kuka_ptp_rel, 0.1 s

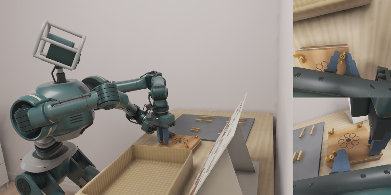R joints 104 -19 -115 90 -132 92 125, 472 133 48, 89 -10 -45, -12 -99 -1, 0. L joints 97 22 -93 90 -83 90 -45, 470 55 50, 0 1 -100, -92 40 0, 20. Torso joints 246. Base. Camera 871 -953 493, -41 89 -22, 91 40 -9

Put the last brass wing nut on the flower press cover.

L: PTP_REL {A1 0.01, A2 0.01, A3 0.01, A4 -0.05, A5 0.02, A6 0.03, A7 -0.06}
L: GRIP(34.0)
